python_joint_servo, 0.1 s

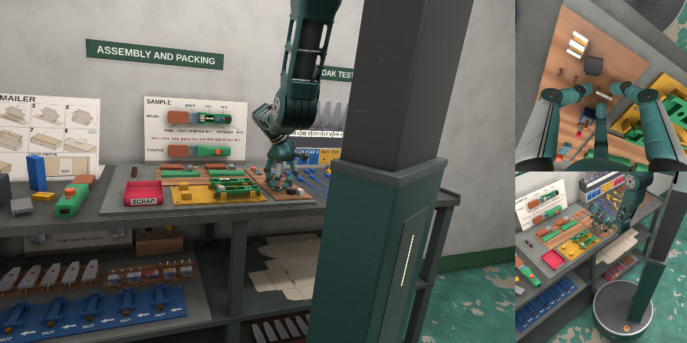R joints 32 5 83 -40 -85 -93, 324 -235 36, 0 0 -100, 45 90 0, 32, tips 0 -24 152, 21 12 153, -21 12 153. Torso joints 814. Base. Camera -313 537 357, 67 -70 -27, -70 -71 8
arm.servo_j([0.555, 0.088, 1.443, -0.699, -1.481, -1.617])
arm.gripper.move(0.032)
arm.move_thumb(0.000, -0.024, 0.152)
arm.move_index(0.021, 0.012, 0.153)
arm.move_middle(-0.021, 0.012, 0.153)
torso.move(0.814)
base.move(0.000, 0.000, 0.000)

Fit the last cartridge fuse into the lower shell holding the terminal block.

arm.servo_j([0.555, 0.088, 1.442, -0.699, -1.480, -1.616])
arm.gripper.move(0.028)
arm.move_index(0.016, 0.009, 0.153)
arm.move_middle(-0.017, 0.009, 0.153)
